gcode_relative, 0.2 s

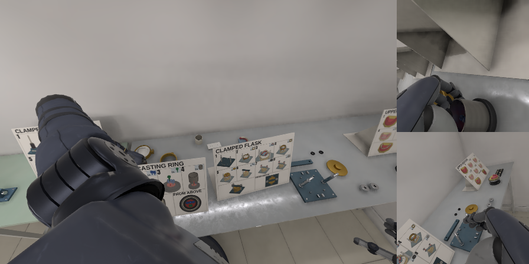R 430 -254 361, 41 73 -55, 86 -51 -2, 96, tips 15 -12 123, 21 106 124, 4 106 125, -13 107 122, -28 104 102. L 190 549 43, 34 5 -94, -17 99 -1, 32, tips 14 -14 124, 17 -78 126, 7 -45 63, -10 -43 56, -22 -42 51. Base. Head 41 49. Camera 109 51 787, 50 43 -75, 66 -75 0

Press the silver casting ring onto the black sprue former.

T1 G91 G1 X-0.3 Y-0.1 Z0.1
T2 G91 G1 X0.0 Y0.0 Z-5.2 A0.0 B0.0 C0.0 S17.4
